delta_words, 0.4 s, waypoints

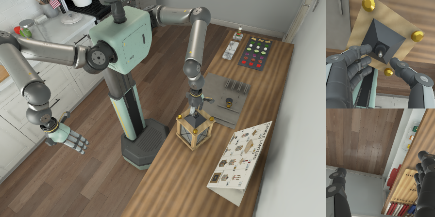R -462 765 397, 0 100 0, 98 -1 -18, 126, tips 0 -75 145, 23 74 147, 0 74 147, -23 74 147. L 128 901 663, 4 100 2, -44 3 -90, 33, tips 0 26 145, 23 -25 146, 0 -25 146, -23 -23 147. Base. Camera 1188, -5 80 60, 100 6 0

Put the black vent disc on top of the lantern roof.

R right 0 tipaway 0i500500500m500500500r500500500 L left 1 up 24 tipaway 0 close 1t500501500i500500500m500500500r500500500 B500500500
